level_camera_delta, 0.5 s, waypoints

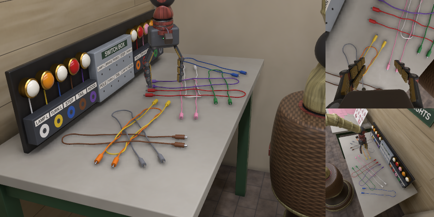R -12 406 1125, -2 100 8, 97 0 23, 91. Base. Camera 1331, -2 42 91, 100 4 0

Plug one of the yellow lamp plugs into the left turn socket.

R508546569507566500438 B500500500
